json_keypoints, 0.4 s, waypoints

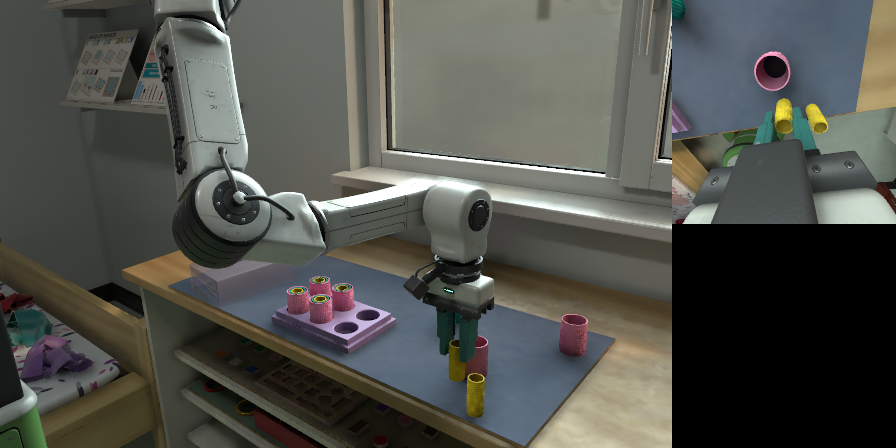R 506 -332 84, 0 0 -100, 0 -100 0, 25. Base. Camera -179 -735 549, 69 65 -31, 67 -74 -5
{"arm": {"points": [506.1, -332.3, 204.2, 506.2, -309.7, 84.2, 506.2, -354.9, 84.2]}, "base": [0.0, 0.0, 0.000]}

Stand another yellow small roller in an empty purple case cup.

{"arm": {"points": [524.4, -274.7, 262.5, 524.4, -254.1, 142.5, 524.4, -294.9, 142.4]}}
